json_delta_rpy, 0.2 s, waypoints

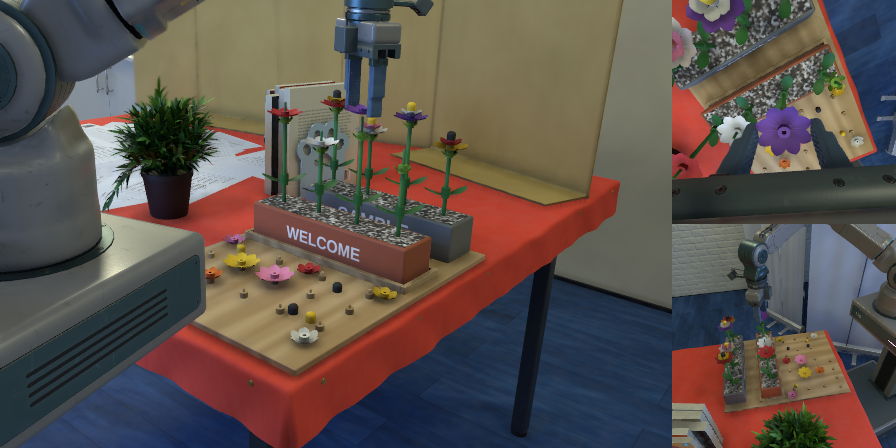R 587 -124 263, 0 0 -100, -61 -79 0, 53. Base. Camera -351 -485 442, 86 37 -34, 40 -91 4

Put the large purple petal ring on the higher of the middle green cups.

{"arm": {"position": {"x": 0.0, "y": -0.2, "z": -7.8}, "rotation": {"roll": -0.1, "pitch": 0.1, "yaw": 0.0}, "grip": 0.46}, "base": {"forward": 0.7, "left": 0.0, "turn_left": 0.0}}
